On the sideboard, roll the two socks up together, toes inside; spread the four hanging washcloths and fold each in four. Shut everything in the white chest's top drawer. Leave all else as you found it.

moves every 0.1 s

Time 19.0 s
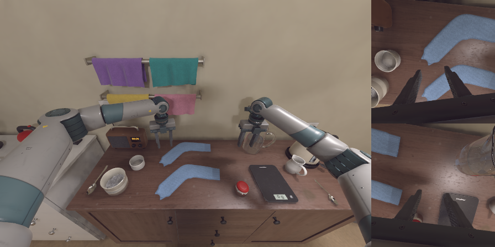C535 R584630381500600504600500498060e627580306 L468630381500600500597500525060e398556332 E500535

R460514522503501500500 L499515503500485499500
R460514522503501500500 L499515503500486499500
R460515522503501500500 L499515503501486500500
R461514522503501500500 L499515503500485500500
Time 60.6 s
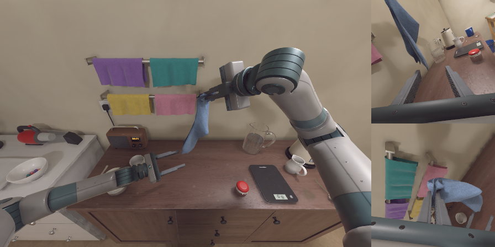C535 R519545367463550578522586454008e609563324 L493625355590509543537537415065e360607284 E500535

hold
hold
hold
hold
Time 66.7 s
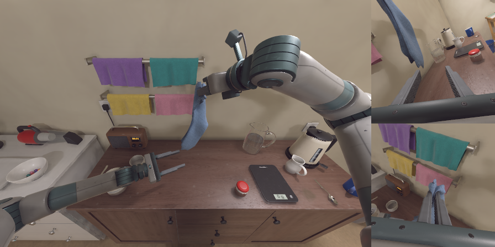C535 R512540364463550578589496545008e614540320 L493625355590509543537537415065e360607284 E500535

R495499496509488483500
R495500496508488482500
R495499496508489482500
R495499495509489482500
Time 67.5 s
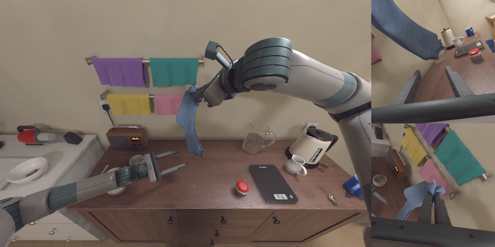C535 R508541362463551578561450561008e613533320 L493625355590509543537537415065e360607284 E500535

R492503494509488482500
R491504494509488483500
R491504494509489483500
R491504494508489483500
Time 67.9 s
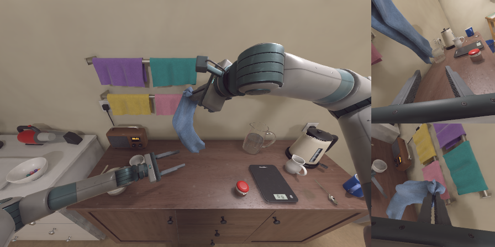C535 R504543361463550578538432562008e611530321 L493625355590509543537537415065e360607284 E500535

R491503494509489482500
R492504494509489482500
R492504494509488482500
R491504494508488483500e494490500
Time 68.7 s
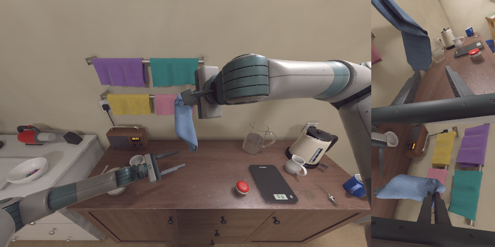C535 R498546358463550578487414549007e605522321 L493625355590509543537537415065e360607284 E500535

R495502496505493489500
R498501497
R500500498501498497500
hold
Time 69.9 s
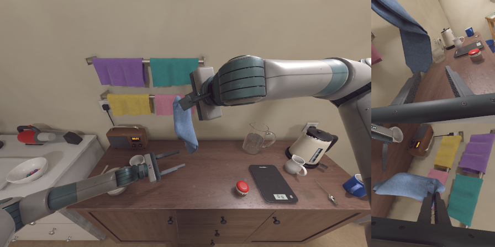C535 R497547357463551578478414546007e604520321 L493625355590509543537537415065e360607284 E500535

hold
hold
hold
hold
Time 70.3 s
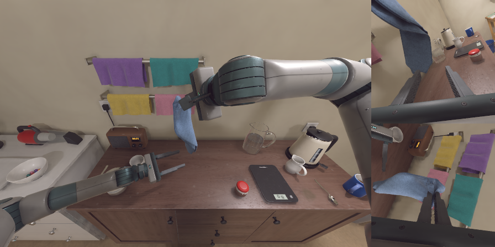C535 R497547357463551578478414546007e604520321 L493625355590509543537537415065e360607284 E500535

hold
hold
hold
hold
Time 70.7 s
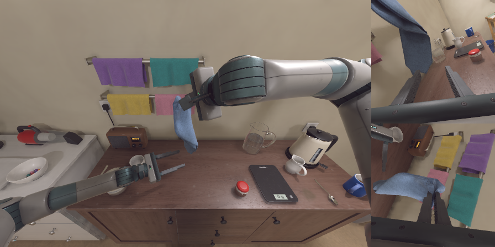C535 R497547357463551578478414546007e604520321 L493625355590509543537537415065e360607284 E500535

hold
hold
hold
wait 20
R501506498
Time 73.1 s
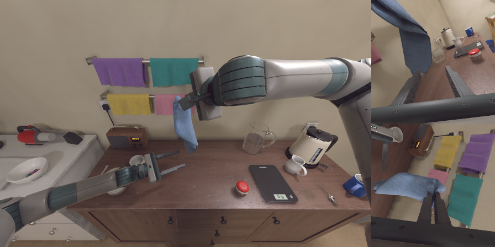C535 R497547357463551578478414546007e604520321 L493625355590509543537537415065e360607284 E500535

R501513498
R502522497
R503527498
R503531497501500500500
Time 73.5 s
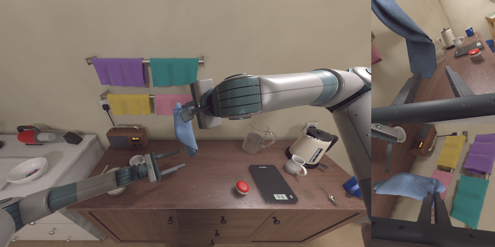C535 R497555357463551578478414546007e604525323 L493625355590509543537537415065e360607284 E500535

R503533497
R503533497
R503532497
R502532497
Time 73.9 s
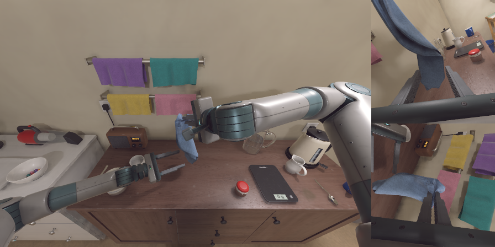C535 R498567356463550578479414545007e604534325 L493625355590509543537537415065e360607284 E500535

R500532496
R495531494
R489529492e486522510
R485528491e480520511
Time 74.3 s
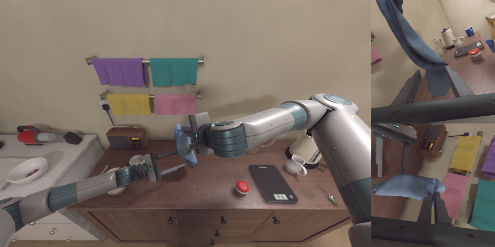C535 R496579354463550578479413545007e601543328 L493625355590509543537537415065e360607284 E500535

R482526490
R480522489
R477518487
R475513485
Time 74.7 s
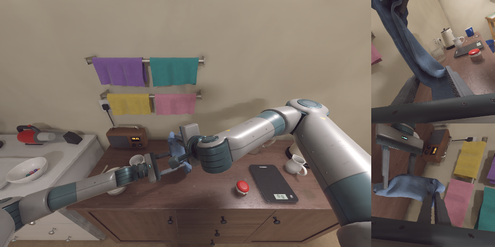C535 R488586351463550578479414545007e591549332 L493624355590509543537537415065e360606284 E500535

R474508485
R477505487
R483503490
R491501494
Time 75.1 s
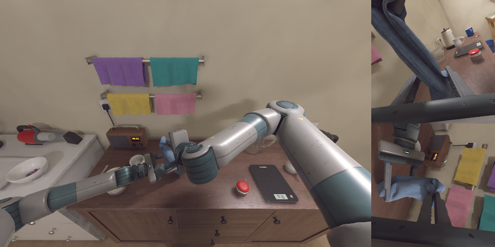C535 R480589347464550578478414545007e579552336 L493624355590509543537537415065e360606284 E500535

hold
hold
hold
hold
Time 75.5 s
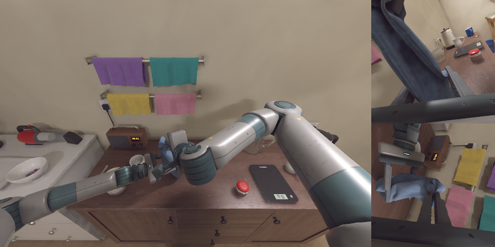C535 R479589347464550578479414546007e577552336 L493624355590509543537537415065e360606284 E500535

hold
hold
hold
R502500499
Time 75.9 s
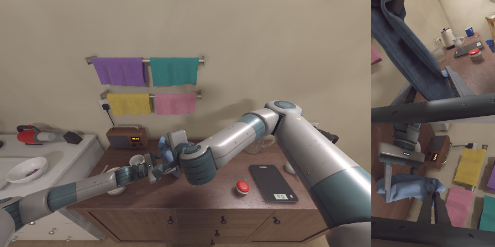C535 R479589347464550578479414546007e577552336 L493624355590509543537537415065e360606284 E500535

hold
hold
hold
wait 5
R500496498 L501499499500500500460
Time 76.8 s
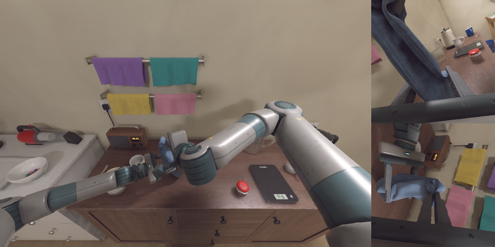C535 R480589347464550578479414546007e577552336 L493624355590509543537537415065e360606284 E500535

R500493498 L501499499500500500460
R499490498501499501500 L501499499500500500465
R499488498
R499487497
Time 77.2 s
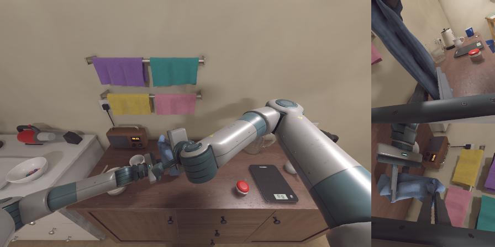C535 R479586347463550578479413545007e577551336 L493624355590509543537537415018e360606284 E500535

R498486497
R498487497
R498487498
R498486498
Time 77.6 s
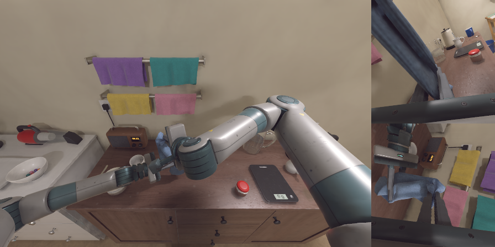C535 R478581346462550578479413545007e576547336 L493624355590509543537537415018e360606284 E500535

R498486498
R499486497
R499487497e498488499
R499487497
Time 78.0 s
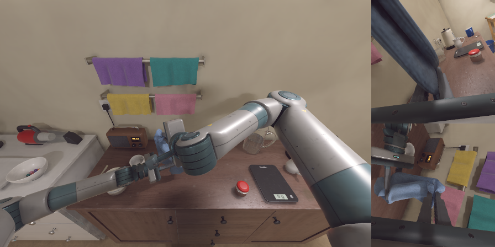C535 R477577345463550578479413545007e575544336 L493625355590509543537537415018e360607284 E500535

R498486497
R498486497
R498486498
R498487498
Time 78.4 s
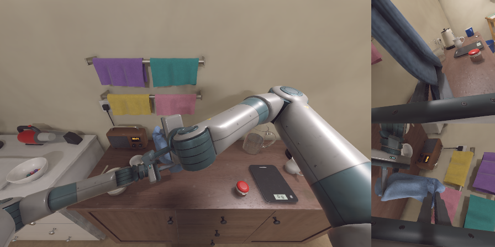C535 R476573345463550578479413545007e573540336 L493625355590509543537537415018e360607284 E500535

R499487497
R499489497
R499491498
hold
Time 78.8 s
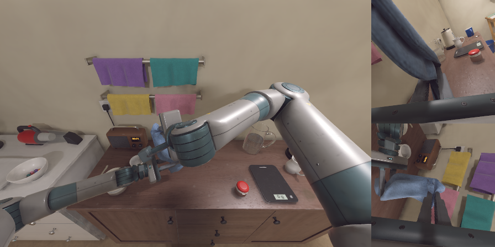C535 R475570345462550578479413545007e572537336 L493625355590509543537537415018e360607284 E500535

R501497499
hold
hold
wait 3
L502499498
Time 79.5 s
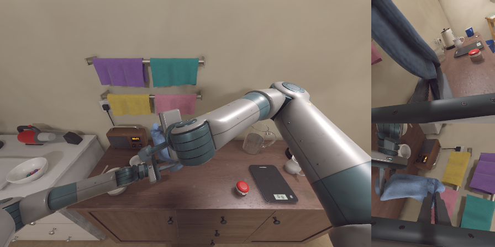C535 R475569345462550578479413545007e572537336 L493625355590509543537537415018e360607284 E500535

hold
hold
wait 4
R500496498 L501499499500500500506
R499493498
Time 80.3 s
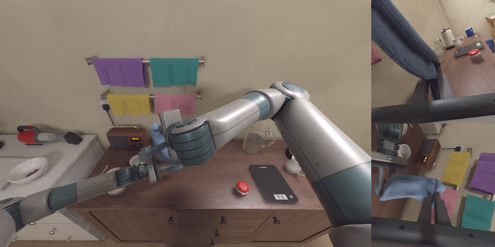C535 R475569345462550578479413545007e572536336 L493625355590509543537537415024e360607284 E500535

R498489497
R498487497
R498485496
R497485496
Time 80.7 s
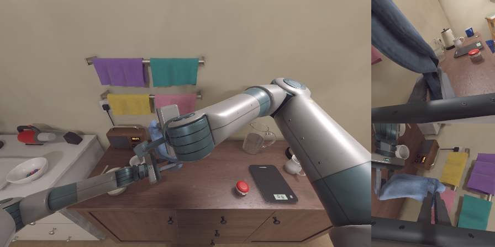C535 R474565344463550578479413545007e571533335 L493625355590509543537537415024e360607284 E500535

R497485496
R497485496
R497485496
R497485496
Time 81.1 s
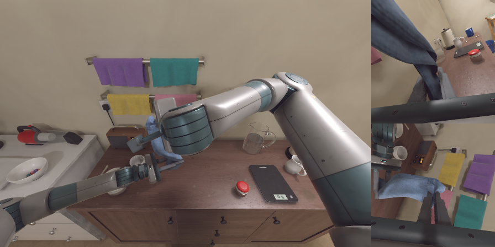C535 R473560343463550578479413545007e569529335 L493625355590509543537537415024e360607284 E500535

R497485497
R497485497500500499500
R498488497e499486496
R499490497e502483495
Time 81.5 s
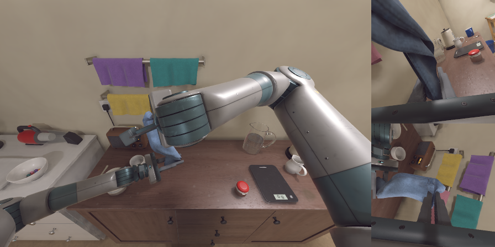C535 R471555343463550578478413545007e568525334 L493625355590509543537537415024e360607284 E500535

hold
hold
hold
R501499499
hold
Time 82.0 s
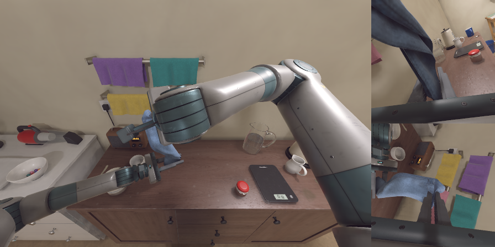C535 R471554342463550578478413545007e568522333 L493625355590509543537537415024e360607284 E500535

hold
hold
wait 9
L501499499500500500495
hold
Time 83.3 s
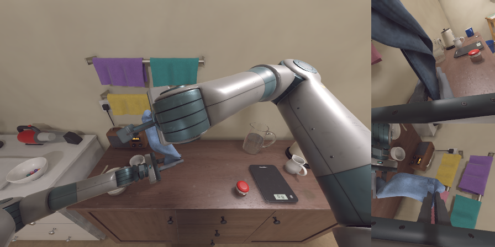C535 R471554342463550578478413545007e568522333 L493625355590509543537537415019e360607284 E500535

L501499499500500500495
hold
L501499499500500500496
hold
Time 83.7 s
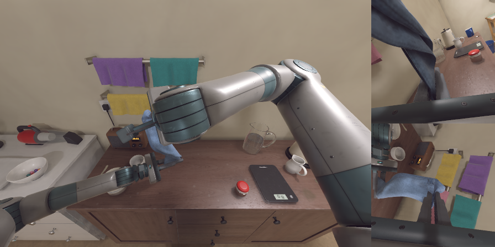C535 R471554342463550578478413545007e568522333 L493625355590509543537537415010e360607284 E500535

L501499499500500500497
hold
L501499499500500500497
hold
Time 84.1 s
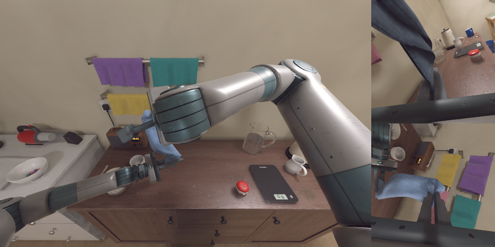C535 R471554342463550578478413545007e568522333 L493625355590509543537537415004e360607284 E500535

hold
hold
hold
L501499499500500500505
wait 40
R502499499502497497500
R503500499504494494500
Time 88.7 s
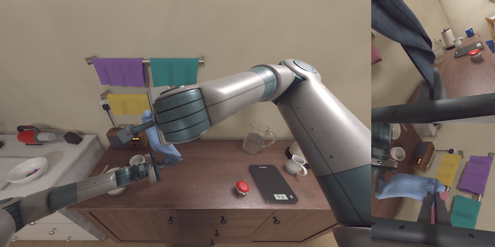C535 R471554342463550578477413545007e568521333 L493625355590508542537537415004e360607284 E500535

R504500499506491489500
R504501500508489486500
R504501500509487485500
R504501500509486484500
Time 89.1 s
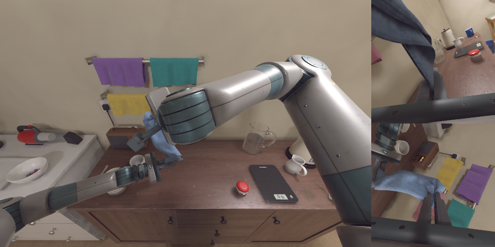C535 R472554343460549578459415533007e572519331 L493625355590508542537537415004e360607284 E500535

R505501499509486484500
R505501499509486484500
R505501499509487485500
R505501500509487485500
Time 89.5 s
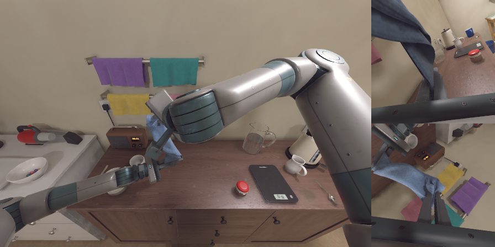C535 R473555343457549576438423515007e577515329 L493625355590508542537537415004e360607284 E500535

R504502500509487484500
R504501500509486484500
R505501499509486484500
R505501499509486484500
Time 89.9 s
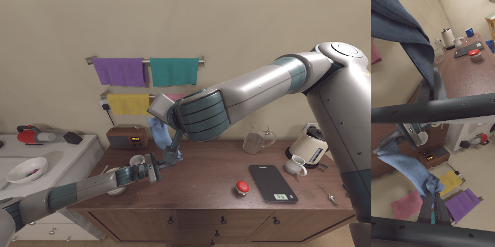C535 R474556343454550574423436495007e582512327 L493625355590508542537537415004e360607284 E500535

R505501499510487485500
R505501500510487485500
R504500500511486486500
R504500500511486486500
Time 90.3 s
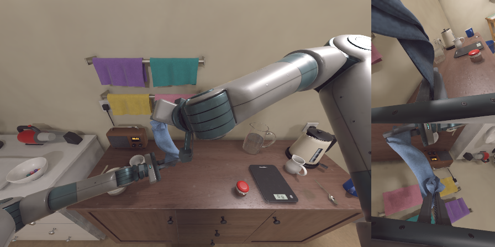C535 R475557344452550572415454475007e586509324 L493625355590508542537537415004e360607284 E500535

R505500499511486486500
R505500499511487485500
R505499500511487485500
R504500500511487485500
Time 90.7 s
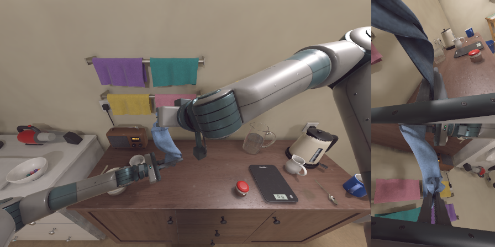C535 R477557344449549570414475455007e590505321 L493625355590508542537537415004e360607284 E500535

R504500499511486486500
R504500499511486486500e511489490
R505500500511487486500
R505500500511487485500
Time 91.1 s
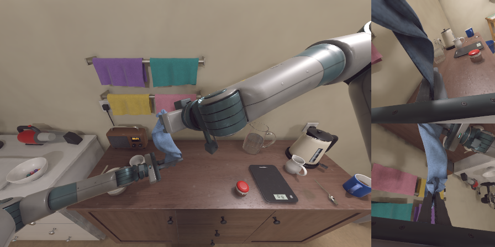C535 R478558344446549568421497439007e593502318 L493625355590509542537537415004e360607284 E500535

R504501499511487485500
R504500500512486486500
R504500500512486486500
R505499500512486487500
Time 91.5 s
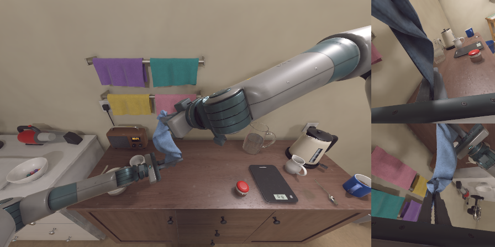C535 R479558345444550566434521428007e596498314 L493625355590508542537537415004e360607284 E500535

R505498499512487487500
R505499499513487487500
R504499499513487487500
R504500500513487487500
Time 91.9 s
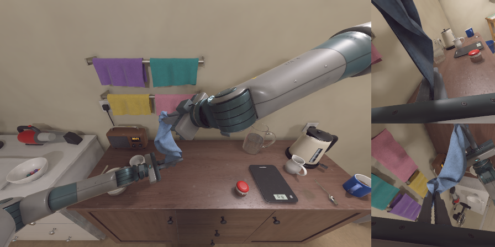C535 R480558345441549564451542423007e599495311 L493625355590508542537537415004e360607284 E500535

R504499500513486487500
R504499500513486487500
R504499499513487487500
R504499499513487487500
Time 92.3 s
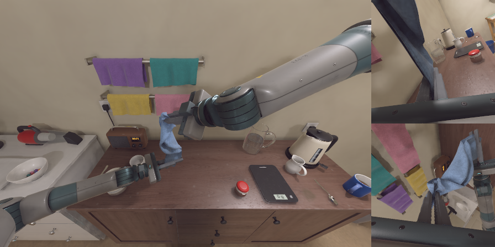C535 R481558346439549562473561425007e600491307 L493625355590508542537537415004e360607284 E500535

R504499499512487487500
R505499500512487487500
R504499500510489489500
R503499499508492492500
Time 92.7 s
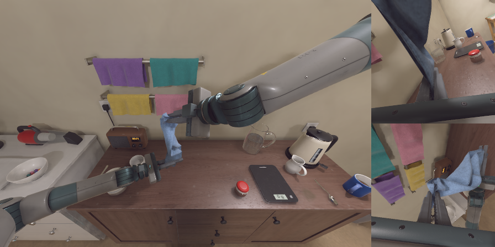C535 R483558346437550559495574432007e601486303 L493625355590508542537537415004e360607284 E500535

hold
R501499498502498498500
R501499499
hold
